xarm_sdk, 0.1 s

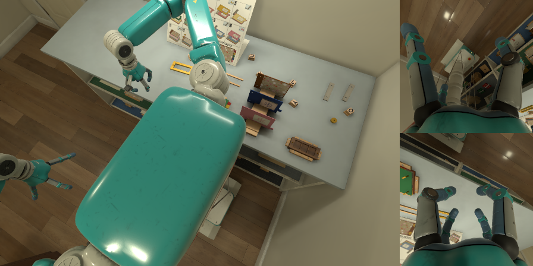R 357 -249 170, -1 0 -100, 96 -29 0, 53, tips 0 -33 123, 33 0 123, 0 33 123, -32 0 123. L 413 217 159, 1 0 -100, 100 -7 1, 124, tips 0 69 123, 92 0 112, 0 -69 123, -93 0 111. Base. Camera -125 11 845, 22 -27 -94, -86 -51 -6
right.set_servo_cartesian([357.0, -249.4, 169.6, -179.7, 0.3, 73.3])
right.set_gripper_position(357)
right.move_thumb(0.0, -33.2, 122.7)
right.move_index(32.8, 0.0, 123.2)
right.move_middle(0.0, 33.1, 123.0)
right.move_ring(-32.4, 0.0, 122.7)
left.set_servo_cartesian([413.4, 216.5, 158.9, 179.6, 0.1, 85.9])
left.set_gripper_position(836)
left.move_thumb(0.0, 68.6, 123.4)
left.move_index(92.1, 0.0, 112.1)
left.move_middle(0.0, -68.9, 123.1)
left.move_ring(-93.4, 0.0, 111.1)
base.move(0.0, 0.0, 0.0)

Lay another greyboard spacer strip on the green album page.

right.set_servo_cartesian([356.9, -249.0, 169.8, -179.7, 0.3, 73.3])
right.set_gripper_position(354)
right.move_thumb(0.0, -33.3, 122.7)
right.move_index(33.3, 0.0, 123.2)
right.move_middle(0.0, 33.2, 122.9)
right.move_ring(-31.7, 0.0, 122.6)
left.set_servo_cartesian([413.2, 216.4, 158.9, 179.6, 0.1, 85.9])
left.set_gripper_position(834)
left.move_thumb(0.0, 68.5, 123.4)
left.move_index(96.1, 0.0, 108.2)
left.move_middle(0.0, -68.8, 123.2)
left.move_ring(-96.5, 0.0, 108.1)
base.move(-17.9, 5.7, -6.3)
